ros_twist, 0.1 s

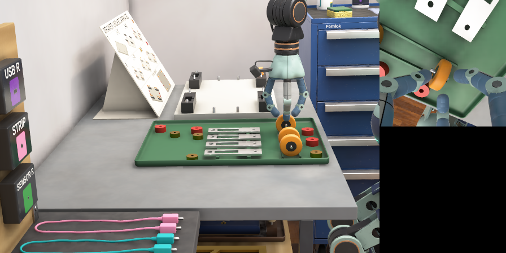R 280 295 818, 1 1 -100, 11 -99 -1, 36, tips 0 -26 147, 22 13 146, -22 13 146. Base. Camera 208 1843 1238, 19 -94 -28, -98 -19 -4

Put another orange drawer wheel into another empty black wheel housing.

twist: {linear: {x: -0.001, y: 0.000, z: -0.023}, angular: {x: 0.00, y: 0.00, z: 0.00}}
gripper: {position: 0.036}
thumb: {thumb_x: 0.000, thumb_y: 0.000, thumb_z: 0.000}
index: {index_x: 0.000, index_y: 0.000, index_z: 0.000}
middle: {middle_x: 0.000, middle_y: 0.000, middle_z: 0.000}
cmd_vel: {linear: {x: 0.000, y: 0.000}, angular: {z: 0.00}}
